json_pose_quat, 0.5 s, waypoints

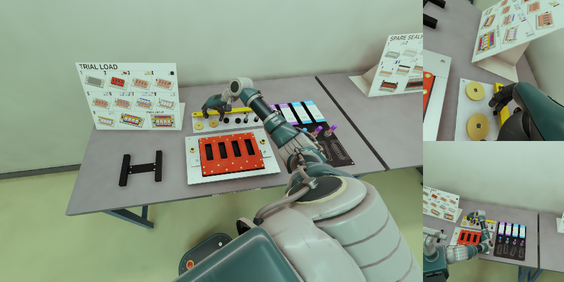R 585 -321 930, -1 1 -100, 78 63 0, 55, tips 15 11 124, 24 81 126, 6 82 125, -10 40 66, -22 39 60. Base. Head -30 56. Camera 115 -40 1541, 48 -28 -83, -50 -87 0
{"arm": {"position": [0.585, -0.321, 0.930], "rotation": [0.004, -0.430, -0.903, -0.001], "gripper": 0.055, "thumb": [0.015, 0.011, 0.124], "index": [0.024, 0.081, 0.126], "middle": [0.006, 0.082, 0.125], "ring": [-0.010, 0.040, 0.066], "little": [-0.022, 0.039, 0.060]}, "base": [0.000, 0.000, 0.000], "head": [-0.521, 0.979]}

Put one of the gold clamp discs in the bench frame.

{"arm": {"position": [0.579, -0.320, 0.898], "thumb": [0.015, 0.012, 0.124], "index": [0.024, 0.082, 0.126], "middle": [0.006, 0.081, 0.125], "ring": [-0.010, 0.040, 0.065], "little": [-0.021, 0.039, 0.060]}, "head": [-0.518, 0.977]}
